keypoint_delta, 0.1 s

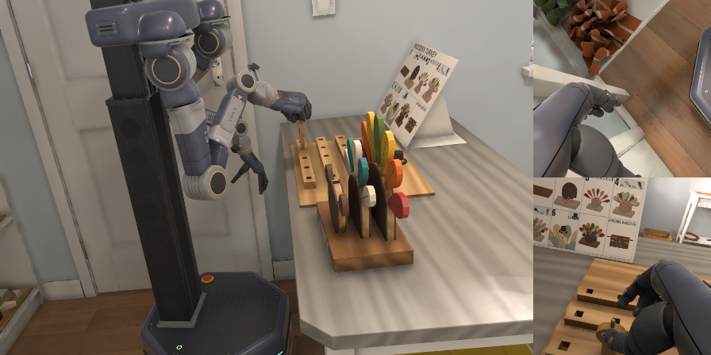R 61 412 1395, 24 83 51, 97 -20 -13, 16, tips 15 25 124, 15 69 125, 7 43 74, -10 40 66, -22 39 59. L -154 748 1671, -42 91 6, -90 -42 12, 96, tips 15 12 123, 21 -106 124, 4 -106 125, -13 -107 122, -28 -104 102. Base. Camera 1310, -4 40 92, 99 11 0

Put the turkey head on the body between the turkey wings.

R498521500509499498497500499t500504500i500495500m500500500r500500500l500500500 L500500500500500500500500500 B500500500
